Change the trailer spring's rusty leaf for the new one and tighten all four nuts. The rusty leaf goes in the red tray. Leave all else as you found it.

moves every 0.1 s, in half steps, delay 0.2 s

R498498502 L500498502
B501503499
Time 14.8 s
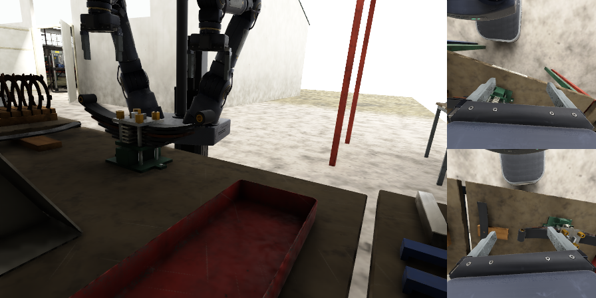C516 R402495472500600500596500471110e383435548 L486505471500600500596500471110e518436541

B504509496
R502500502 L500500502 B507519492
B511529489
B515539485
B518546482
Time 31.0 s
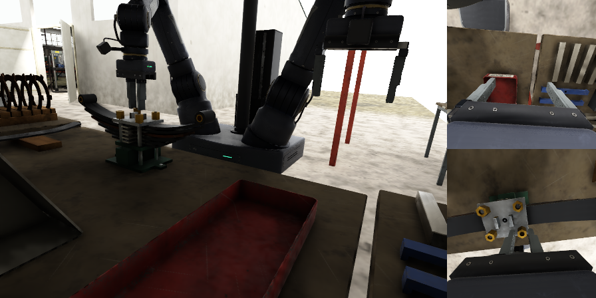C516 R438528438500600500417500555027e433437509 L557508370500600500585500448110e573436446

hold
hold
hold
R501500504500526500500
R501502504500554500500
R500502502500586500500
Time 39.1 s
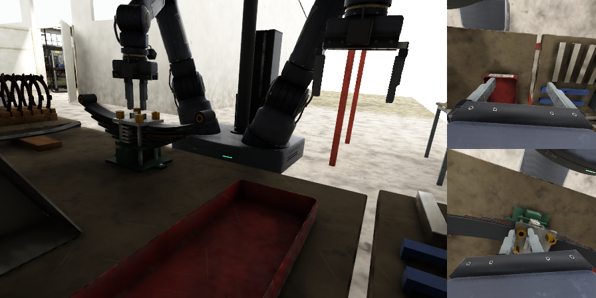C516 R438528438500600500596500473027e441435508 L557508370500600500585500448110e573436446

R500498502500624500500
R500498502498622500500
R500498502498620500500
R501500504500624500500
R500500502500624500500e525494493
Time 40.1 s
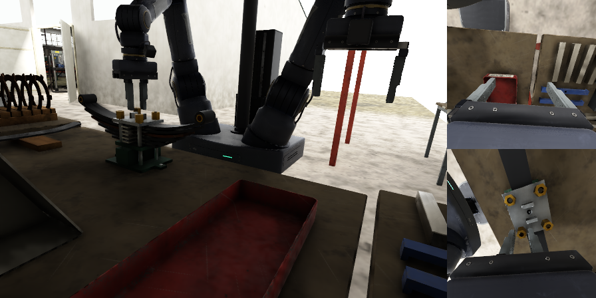C516 R438528438500600500425500434025e450433506 L557508370500600500585500448110e573436446

R500500502500512500500
R500500502500478500500
R500500502500448500493
R500500502500416500504
R500500502500394500500
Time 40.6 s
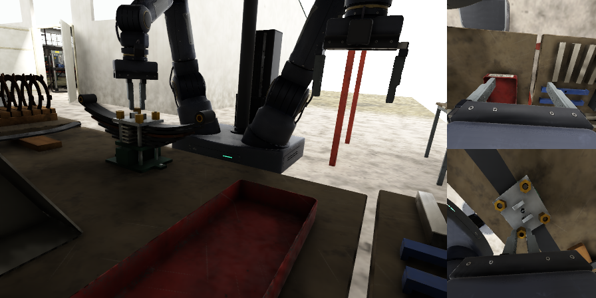C516 R438528438500600500416500446018e451432506 L557508370500600500585500448110e573436446

R500500502500382500500
R498500502500380500500
R498500502500380500500
R498500502500380500500
R498500502500378500500
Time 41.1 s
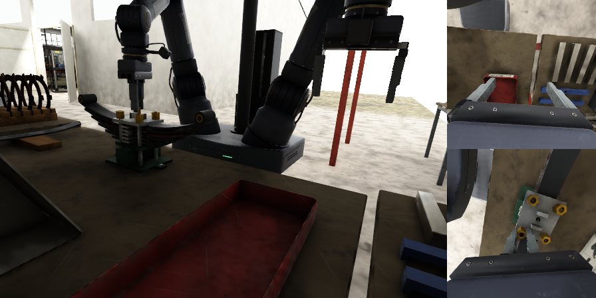C516 R438528438500600500496500400018e446433507 L557508370500600500585500448110e573436446

R498500500500380500500
R500500500500382500500
R500500500500382500500
R500500500500378500500
R500500500500380500500
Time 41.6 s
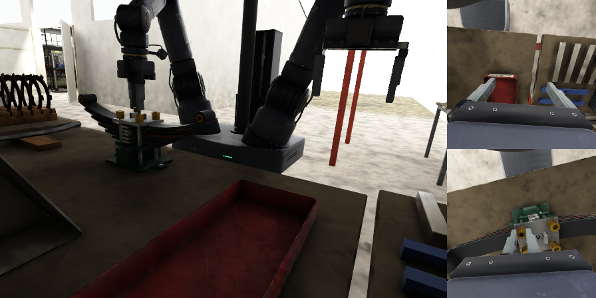C516 R438528438500600500585500448018e442434508 L556508370500600500585500448110e573436446

R500500500500378500500
R500500500498376500500
R500500500498378500500
R502500500500380500500
R502500500500380500500
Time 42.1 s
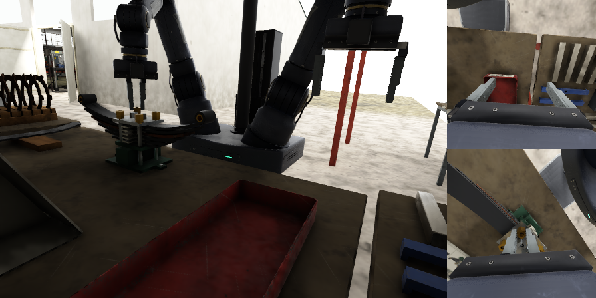C516 R438528438500600500587500550018e438435509 L556508370500600500585500448110e573436446

R502500500500378500500
R502500500500378498500
R502500502500382498500e494502501
R502500502500398498500
R502500502498426500510
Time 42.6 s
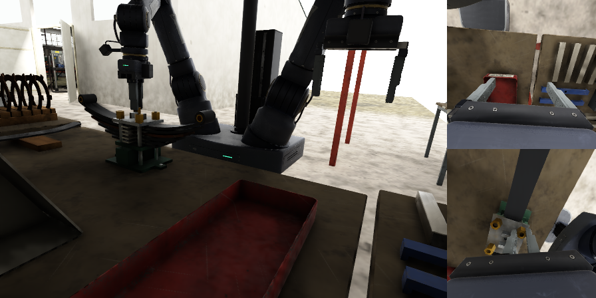C516 R438528438500600500499500600018e435436509 L556508370500600500585500448110e573436446

R502498502498460500509
hold
R502498502500498498500
hold
hold
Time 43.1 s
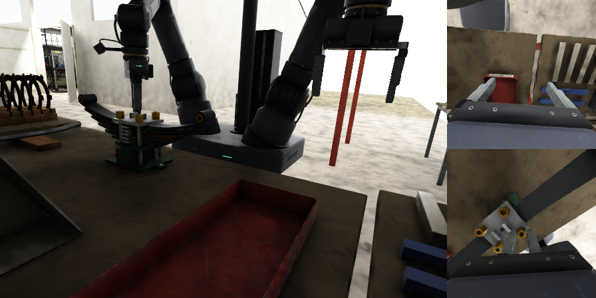C516 R438528438499600500455500590027e434437509 L556508370500600500585500448110e573436446

hold
hold
R498502502500524500500
R498504502500552500500
R500502502500584500500
R502500502500606500500
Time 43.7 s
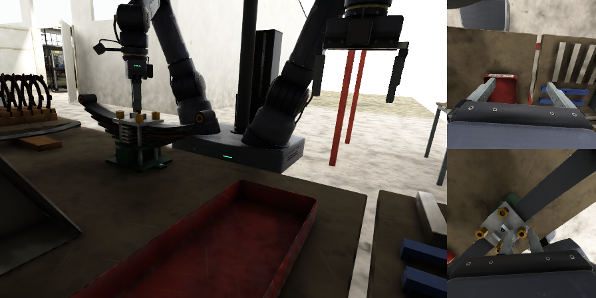C516 R438528438500600500465500594027e434437509 L557508370500600500585500448110e573436446

R500498502500614500500
R500498502500618500500
R500498502500618500500
R500500502500618500500
R500500502500618500500
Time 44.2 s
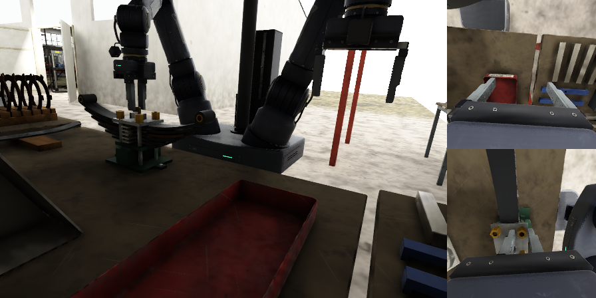C516 R438528438500600500555500583027e437436509 L557508370500600500585500448110e573436446

R500498502500618500500
R500498502500620500500
R500498502500618500500
R500500502500620500500
R500500502500618500500
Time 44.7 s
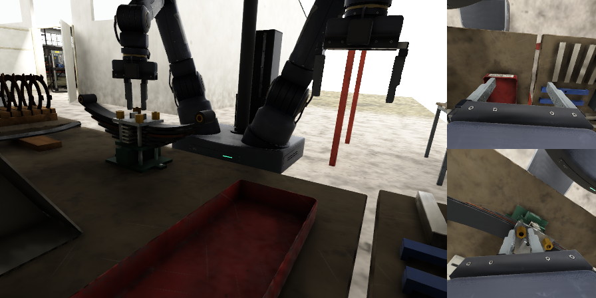C516 R438528438500600500600500495027e440435508 L557508370500600500585500448110e573436446

R500500502498616500500
R500498502498620500500
R501498504500618500500e522496498
R498498502500620500500
R500498502500616500500
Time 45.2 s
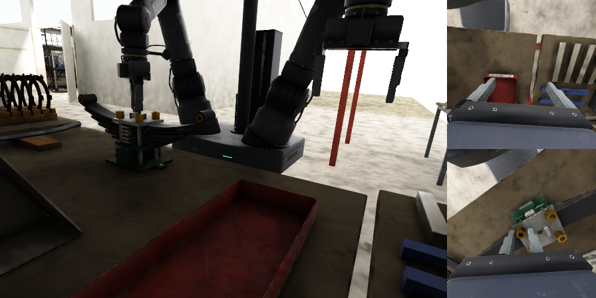C516 R438528438500600500545500411027e443434508 L557508370500600500585500448110e573436446

R500500502500614500485
R500500502500598500500
R498500502498572500500
R498498502498540500500
R498498502498510500500
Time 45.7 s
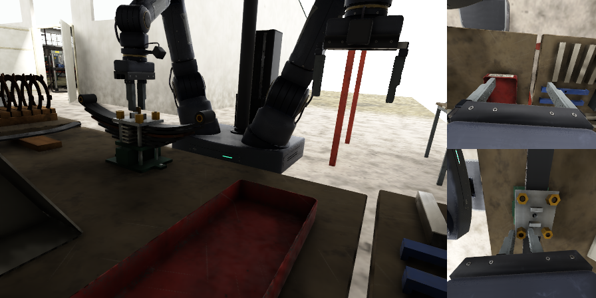C516 R438528438500600500454500411021e448433506 L557508370500600500585500448110e573436446

R498498502500476500500
R498498502500448500493
R498498502500418500504
R498498502500394500500
R498498502500382500500
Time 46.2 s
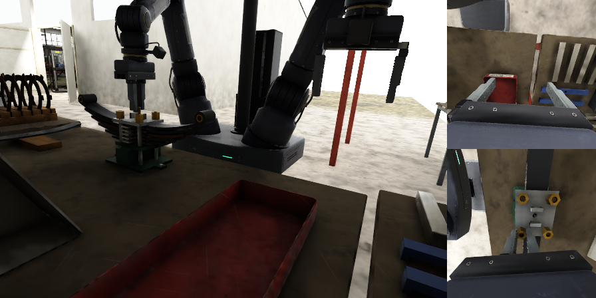C516 R438528438500600500465500406018e448433507 L557508370500600500585500448110e573436446

R498498500500380500500
R498498500500378500500
R498498500500380500500
R498498500498378500500
R500498500498380500500
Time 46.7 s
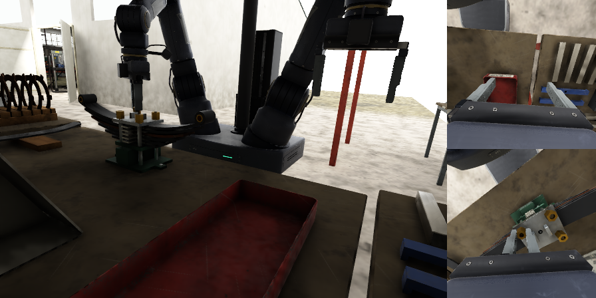C516 R438528438500600500562500422018e443434508 L557508370500600500585500448110e573436446

R500498500498380500500
R500498500500380500500
R500498500500378500500
R500498500498378500500
R500498500498378500500
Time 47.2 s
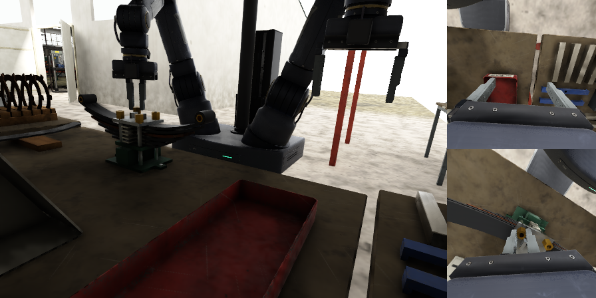C516 R438528438500600501599500515018e439435508 L556508370500600500585500448110e573436446

R502498500500380500500
R502498500500382500500
R502498500500380498500
R502496500500380498500e494500501
R502496500500378498500
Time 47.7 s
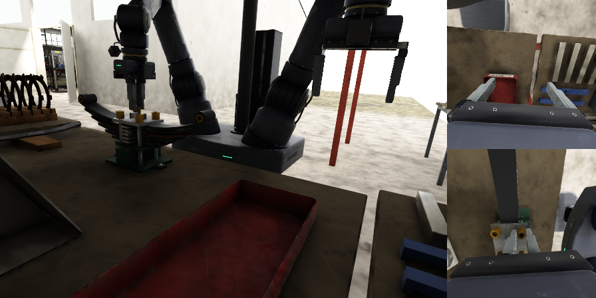C516 R438528438499600500536500593018e436436509 L556508370500600500585500448110e573436446

R502496502498380500500
R502496502498378500500
R502496502500378500500
R502494502500384500500
R502494502500402498500
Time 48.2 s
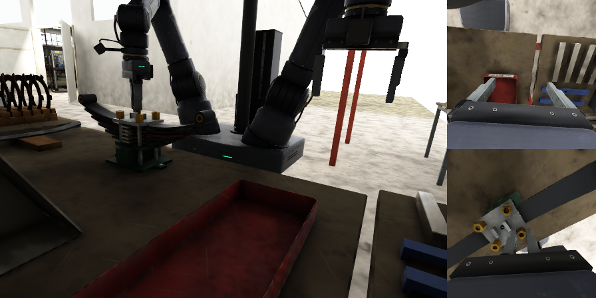C516 R438528438499600500436500577018e434437509 L556508370500600500585500448110e573436446

R500494502500426498500
R500498502500460500500
hold
hold
R500498502500500500500
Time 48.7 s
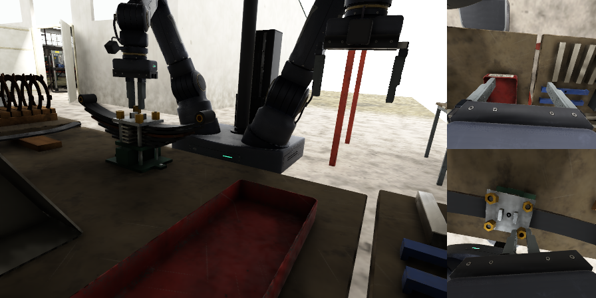C516 R438527438500600499403500522018e431438510 L557508370500600500585500448110e573436446

R500496502500502500500
R500484502500508500500
R503472504500520500500
R511466504500540500500
R521470504500560500500
R535480502500582500500
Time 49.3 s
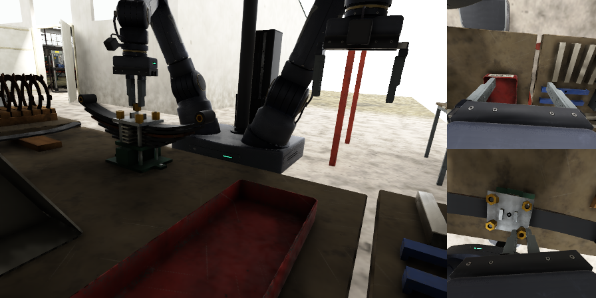C516 R438525438500600500404500528018e432437511 L556508370500600500585500448110e573436446

R547490504500602500500
R558494504500612500500
R558494504500614500500
R558494504500616500500
R558496506500618500500
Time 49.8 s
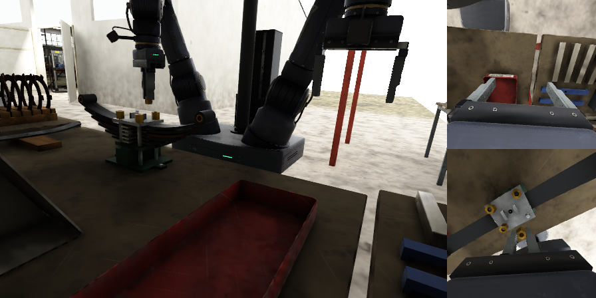C516 R448520438499600500449500586018e436436511 L557508370500600500585500448110e573436446

R558498506500618500500
R554502505500614498500
R552510505500616498500
R547520504500616500500
R541536505500616500500
